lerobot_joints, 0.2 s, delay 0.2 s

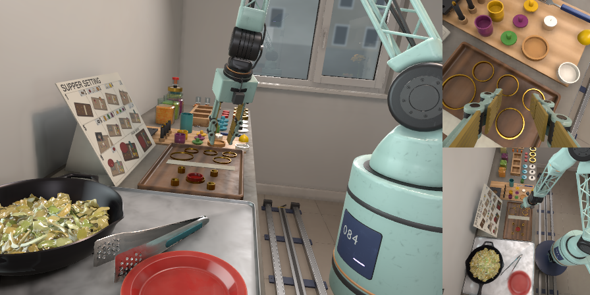R joints 56 31 140 51 -15 -19, 304 -532 84, 1 -37 -93, -100 0 -1, 55. Torso joints 145. Base. Camera 687 555 385, -32 -90 -28, -95 31 9
{"j1.pos": 56.3, "j2.pos": 31.1, "j3.pos": 140.0, "j4.pos": 51.1, "j5.pos": -14.6, "j6.pos": -18.5, "grip.pos": 31, "t1.pos": 145.0, "forward.pos": 0.0, "left.pos": 0.0, "turn_left.pos": 0.0}

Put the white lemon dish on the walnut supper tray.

{"j1.pos": 56.0, "j2.pos": 31.2, "j3.pos": 140.0, "j4.pos": 51.9, "j5.pos": -15.1, "j6.pos": -19.0, "grip.pos": 31, "t1.pos": 145.0, "forward.pos": 14.3, "left.pos": 33.4, "turn_left.pos": -6.4}
